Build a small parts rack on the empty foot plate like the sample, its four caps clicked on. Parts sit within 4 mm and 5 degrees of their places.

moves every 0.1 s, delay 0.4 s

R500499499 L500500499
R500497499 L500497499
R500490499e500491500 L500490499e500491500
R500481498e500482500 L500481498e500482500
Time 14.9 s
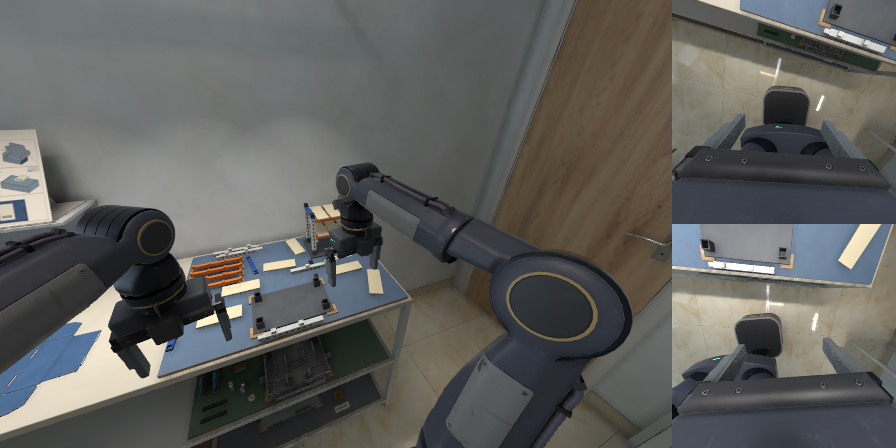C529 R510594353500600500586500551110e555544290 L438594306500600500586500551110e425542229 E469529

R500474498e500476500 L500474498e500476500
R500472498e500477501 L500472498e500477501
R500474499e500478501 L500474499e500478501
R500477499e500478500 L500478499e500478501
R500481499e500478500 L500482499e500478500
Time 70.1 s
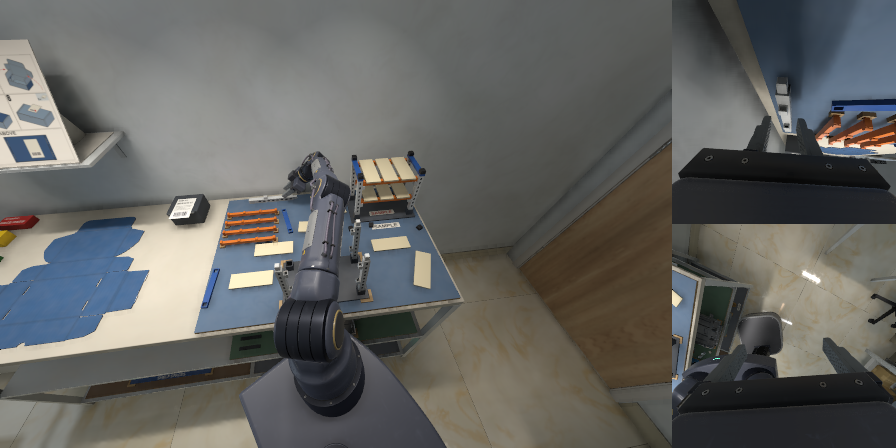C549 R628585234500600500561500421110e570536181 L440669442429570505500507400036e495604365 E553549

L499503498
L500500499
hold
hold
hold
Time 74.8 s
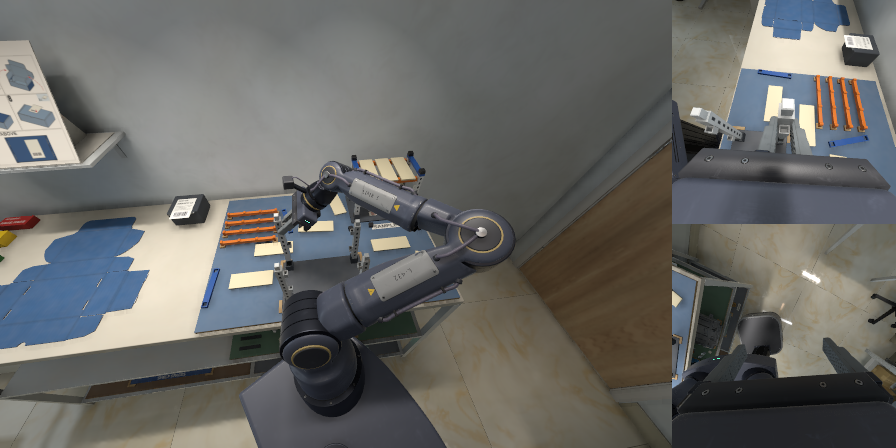C549 R628586234500600500561500421110e570536182 L460625351430571491486500599017e559578305 E553549

hold
hold
L498500500
L498501501
hold
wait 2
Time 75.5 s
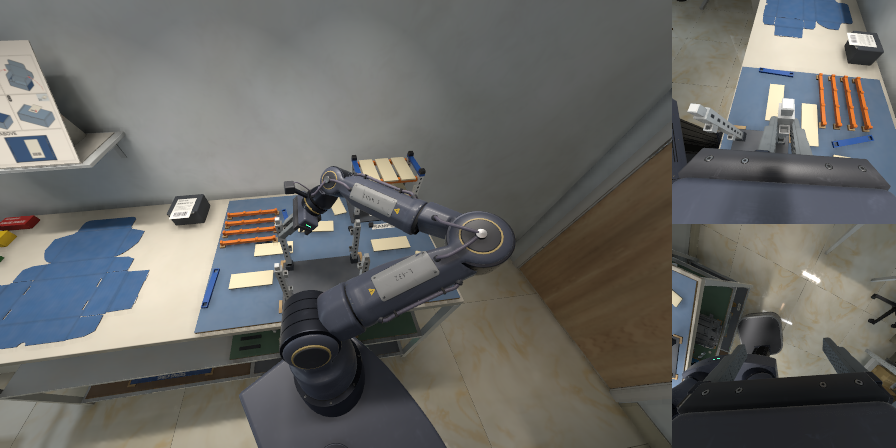C549 R628586234500600500561500421110e570536182 L460627351430571490486500599017e559578305 E553549

L498502499500501500500
L497506499
L497507499500501499500
L498507500
L499508500
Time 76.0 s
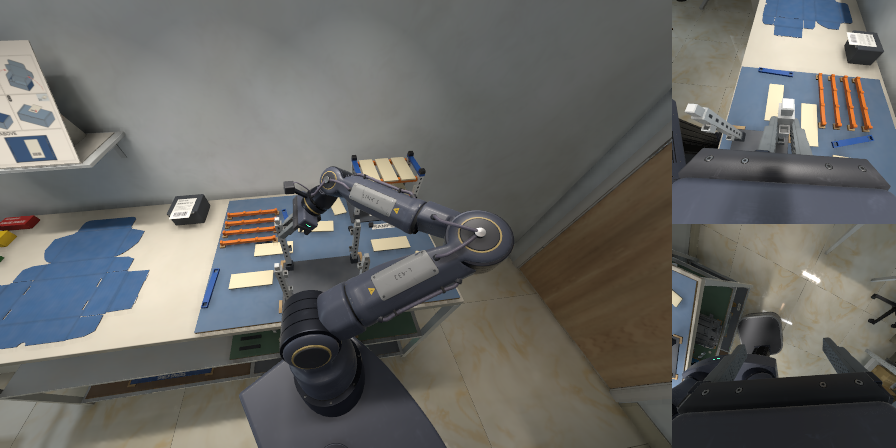C549 R628586234500600500561500421110e570536182 L459628351430571491487500599017e559578306 E553549

L499509499
L499510499e503508503
L499511499
L499510499
L499509499
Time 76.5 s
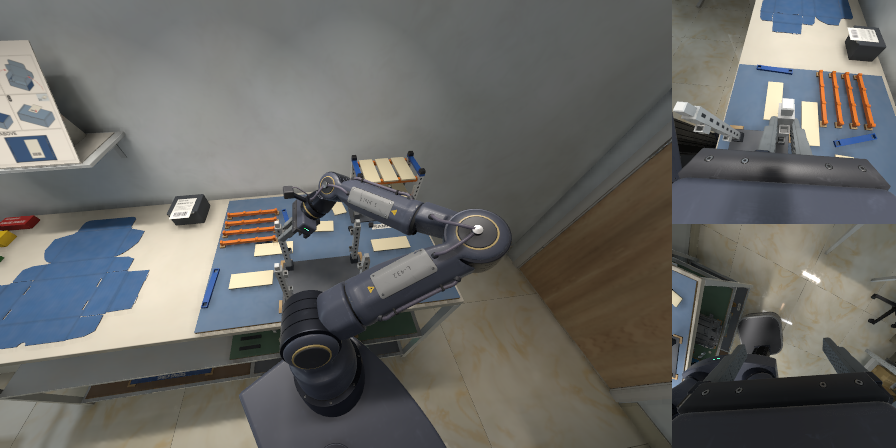C549 R628586234500600500561500421110e570536182 L459632351430571491487500599017e559579307 E553549

L499507500
L500506500
hold
L499501499
hold
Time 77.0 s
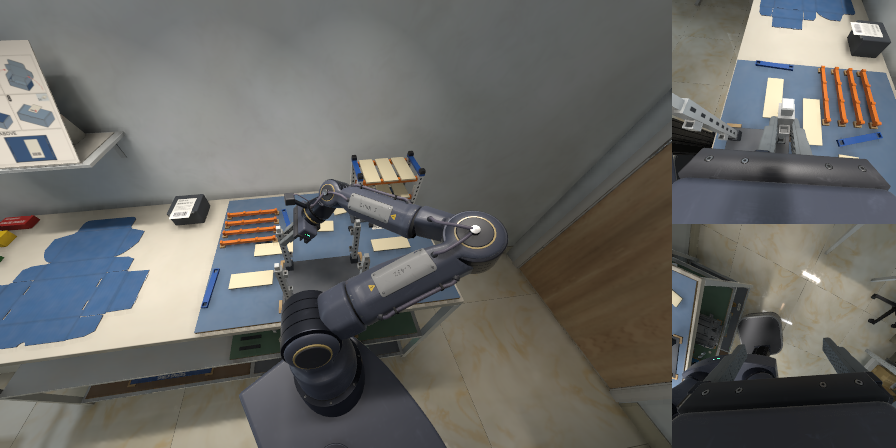C549 R628586234500600500561500421110e570536182 L459637351430571491487500599017e559581308 E553549

hold
L499501499500500500513
hold
hold
hold
hold
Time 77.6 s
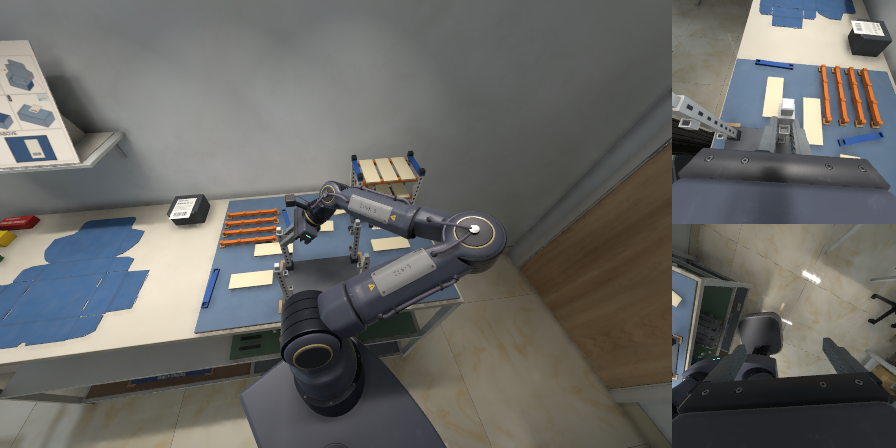C549 R628586234500600500561500421110e570536182 L459638351430571491488500599017e560582309 E553549

hold
hold
hold
L505488501
L512475502
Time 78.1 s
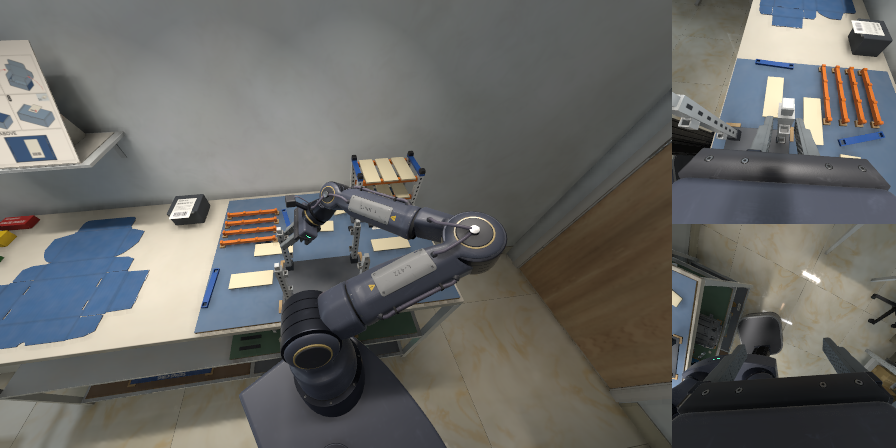C549 R628586234500600500561500421110e570536182 L459638351430571491487500599030e560582308 E553549

L519464503
L520461503
L514462503
L503469505
L488484516500500498500
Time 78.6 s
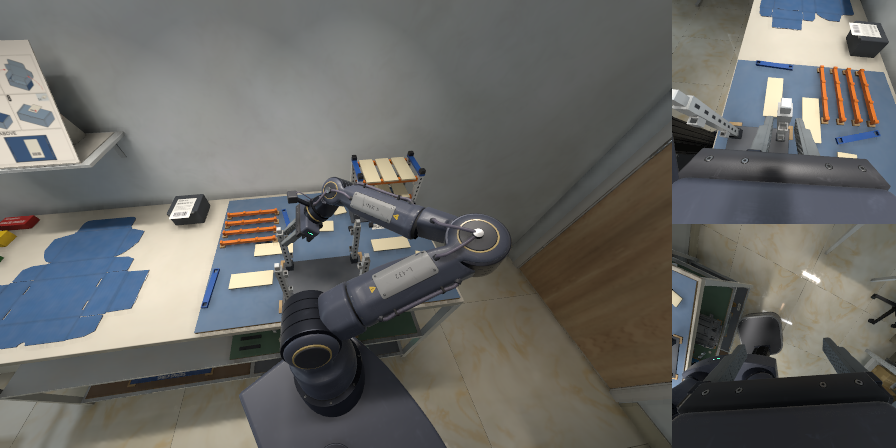C549 R628586234500600500561500421110e570536182 L462631351430571491488500599030e561580303 E553549

L475500527500500496500
L467515536501500492500
L464524540502500487500
L463530542502500484500e449478556
L465532541503500483500e444482552
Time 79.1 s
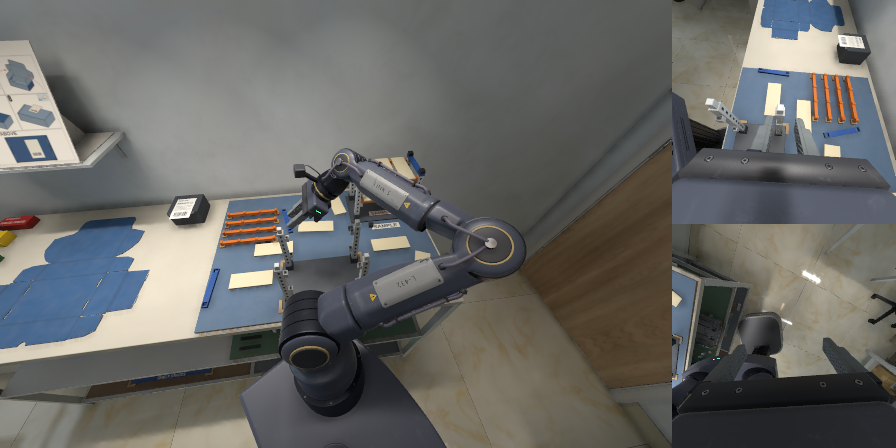C549 R628586234500600500561500421110e570536182 L465617355431572492488500599030e558576303 E553549

L465533541503500482500e438486549
L466532540503500481500e435492544
L466532541503500481500e432501543
L467532540503500482500e433510539
L467532540504500482500e433519537
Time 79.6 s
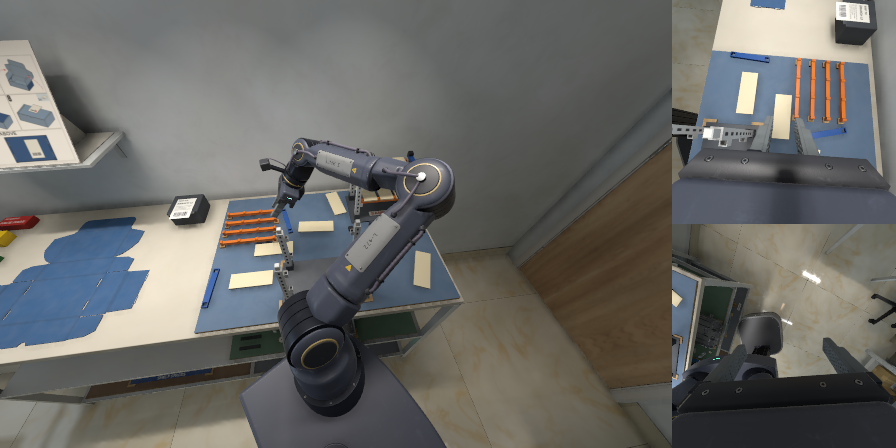C549 R628586234500600500561500421110e570536181 L447631377451587493487500599030e530564333 E553549

L466532541504500481500e431530535
L467532541503500482500
L468532539503501485500
L471530534502500490500
L476526526502500494500
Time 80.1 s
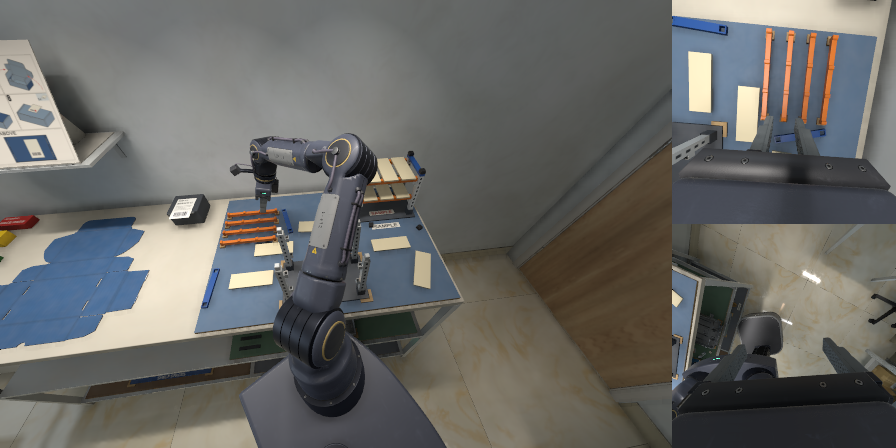C549 R628586234500600500561500421110e570536181 L430647398481598497486500599030e496571354 E553549

L484521517
L490516510
hold
L499503501
hold
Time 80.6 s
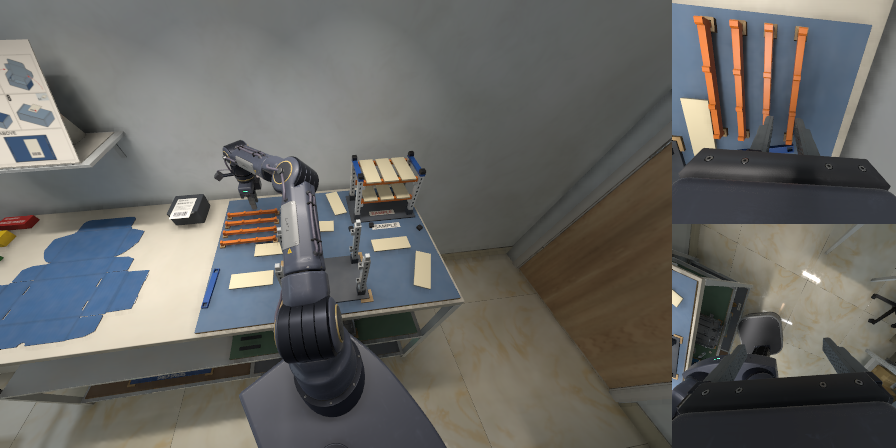C549 R628586234500600500561500421110e571536181 L415661415500600500486500599030e469592361 E553549

hold
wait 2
L500499498
L501498497
hold
hold
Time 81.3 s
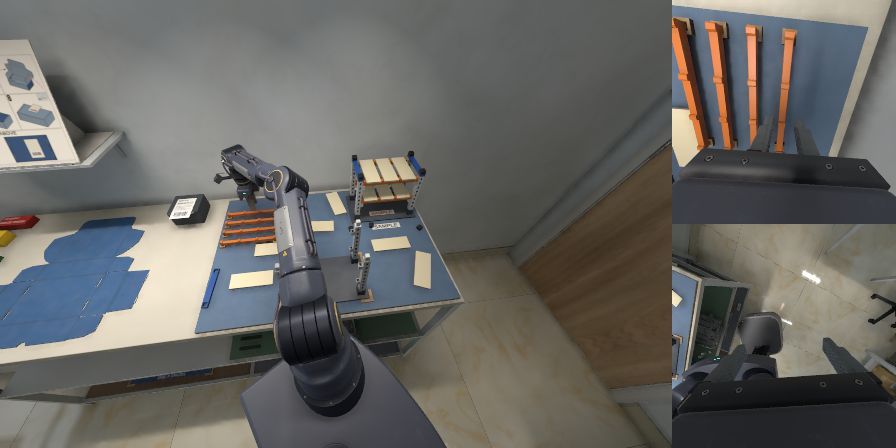C549 R628586234500600500561500421110e571536181 L413665417500600500486500599030e467595361 E553549

hold
L499506498
L500512498
L500517498
L500517499
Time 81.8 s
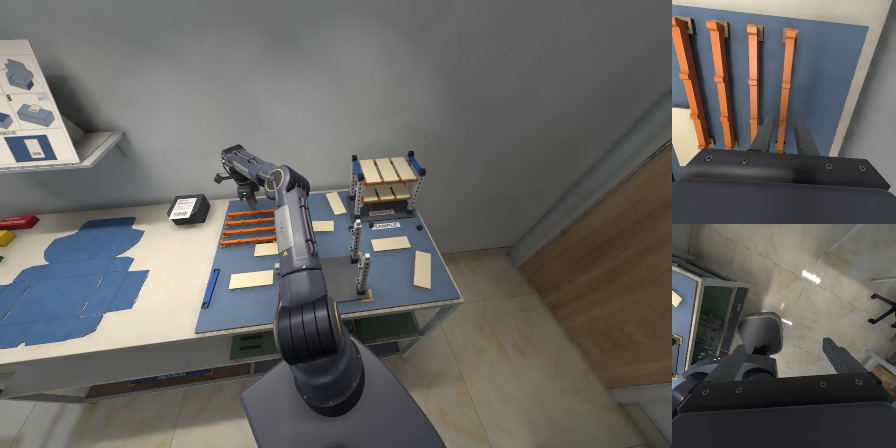C549 R628586234500600500561500421110e571536181 L414665417500600500486500599030e468594361 E553549

L499516498
L500512498500500500470
L500507499
L500503499
hold
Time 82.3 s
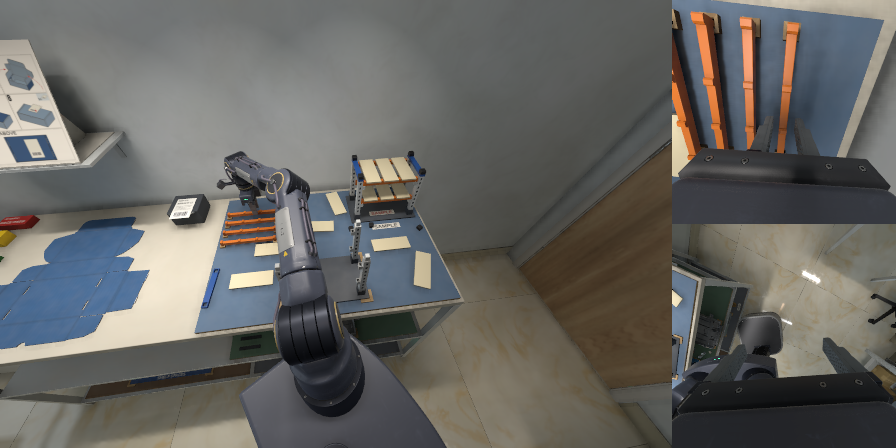C549 R628586234500600500561500421110e571536181 L414673416500600500486500599030e467598362 E553549

hold
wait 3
L500491498
L501483498
L505480495
L510483491e517485500
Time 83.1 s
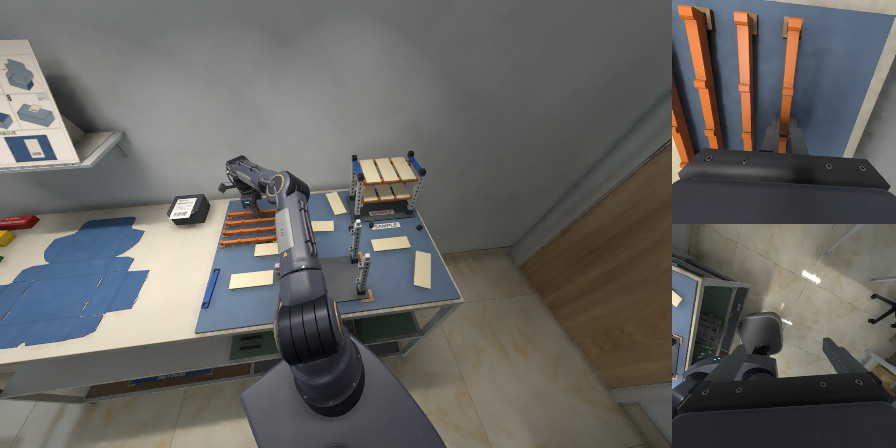C549 R628586234500600500561500421110e571536181 L413675417500600500486500599011e467599362 E553549

L518485486
L526485481
L536484473
L545482466
L550482463e548457478
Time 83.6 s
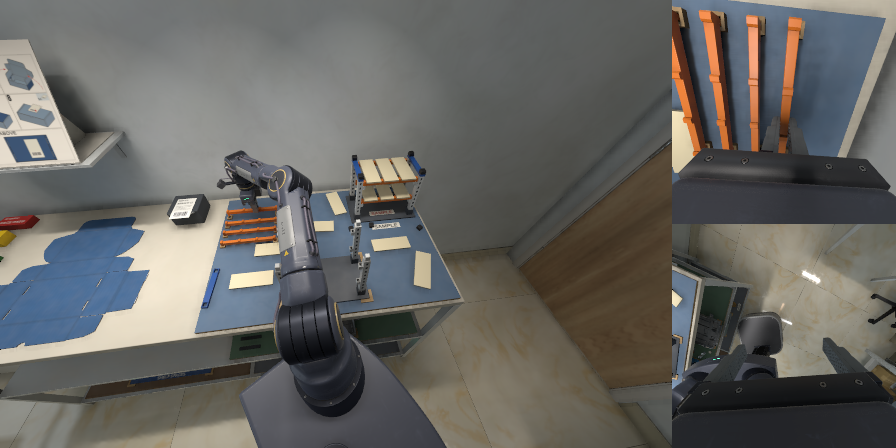C549 R628586234500600500561500421110e571536181 L416668414500600500486500599011e474591362 E553549

L551483462e545460474
L550484462e541463469
L551483462499501500500e538463464
L551483462e535466460
L551482462e533468457
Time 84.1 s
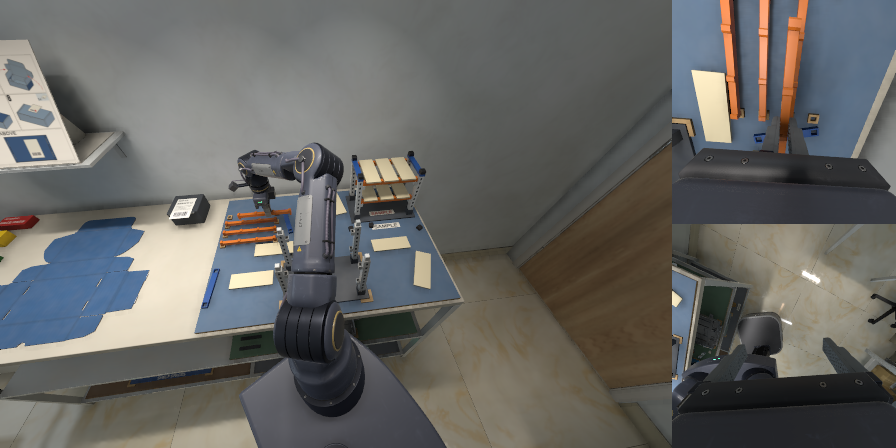C549 R628586234500600500561500421110e570536181 L437660400500600501486499599011e496570353 E553549

L551483462e532472454
L550484463e532477453
L550485463e533483451
L548486464
L541491470
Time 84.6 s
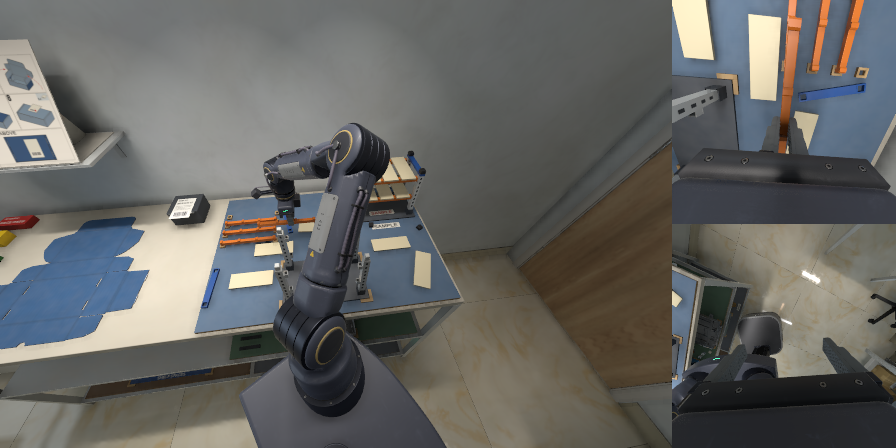C549 R628585234500600500561500421110e570536181 L463652381500600500487500599011e514553332 E553549

L532498476
L517506483
L507511488
L501509493
hold
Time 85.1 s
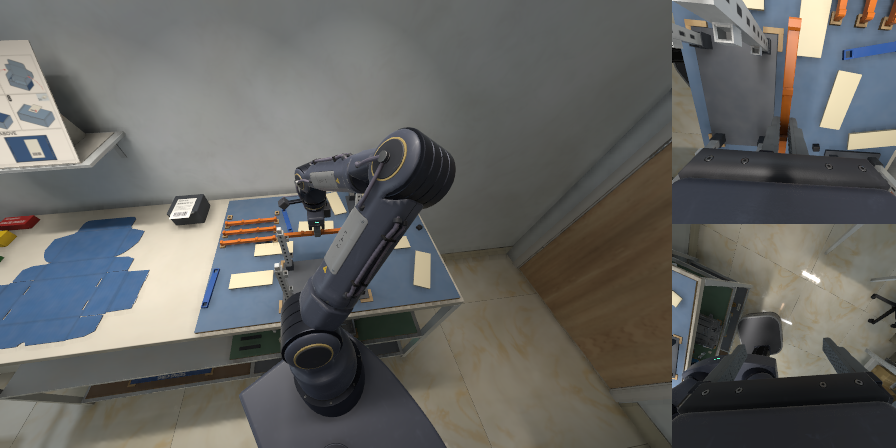C549 R628586234500600500561500421110e570536182 L487646364500600500487500599011e528547310 E553549

hold
L499499500
hold
hold
L499500500
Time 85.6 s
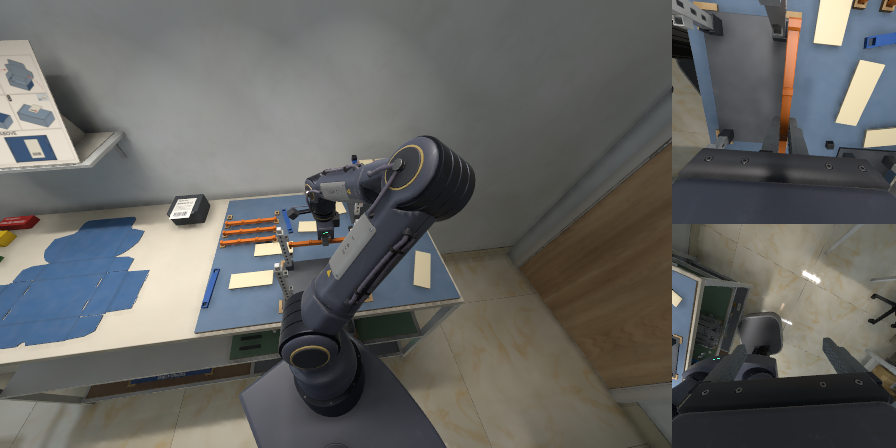C549 R628586234500600500561500421110e570536182 L490650360500600500487500599011e529547308 E553549

L498500501
hold
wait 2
L500500495
L501501491
L501501488
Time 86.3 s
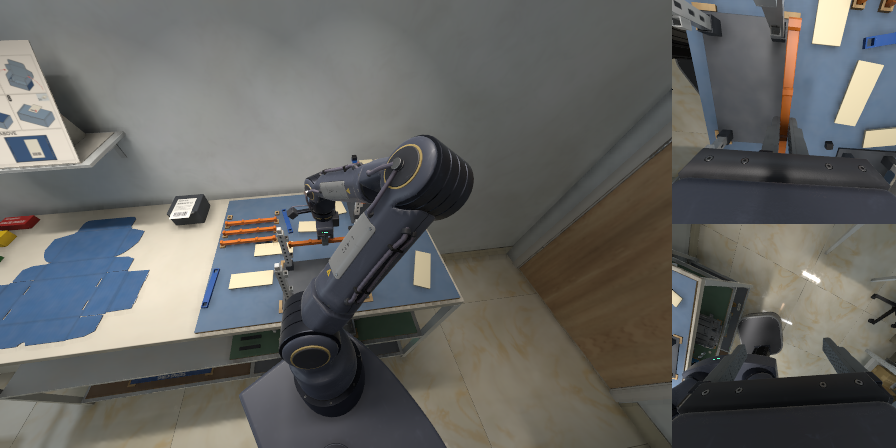C549 R628586234500600500561500421110e570536182 L490650360500600500487500599011e529547309 E553549

L501500489
L500500493
L500502495
L499503498
L499504499
L499505500
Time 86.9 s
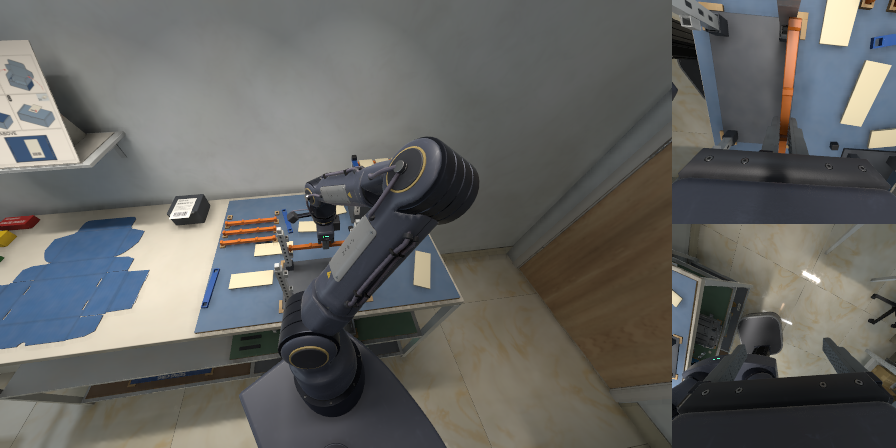C549 R628586234500600500561500421110e570536182 L491651356500600500487500599011e529546306 E553549

L499506499
L499507499
L500506499
hold
hold
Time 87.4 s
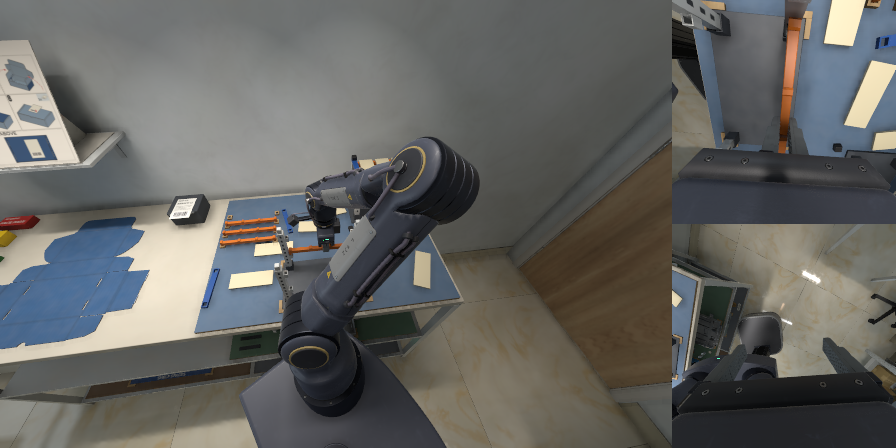C549 R628586234500600500561500421110e570536182 L491653355500600500487500599011e529547307 E553549

L499501499500500500513
hold
hold
hold
hold
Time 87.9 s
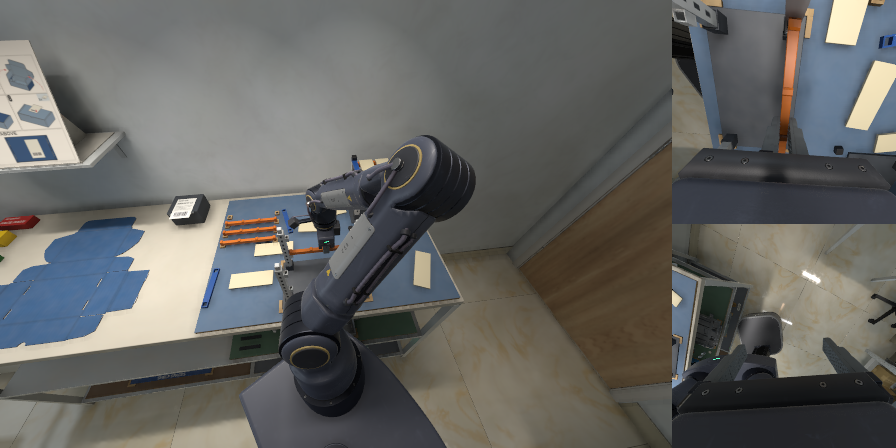C549 R628586234500600500561500421110e570536182 L491655355500600500487500599011e529547308 E553549

hold
L500485500
L500468500
L499450500e507495469
L499440499e508496468
L499435499e506497470
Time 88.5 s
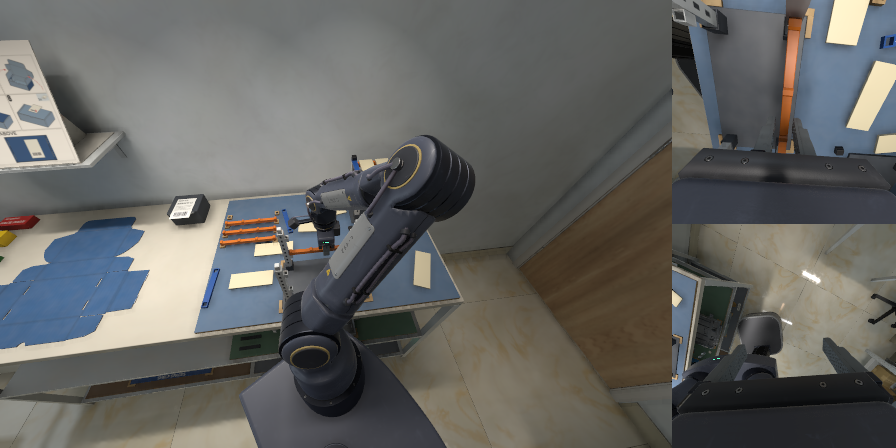C549 R628586234500600500561500421110e570536182 L491655355500600500487500599024e529546307 E553549

L499435499500500500500
L499449499
L499464500
L499481500
L499493500
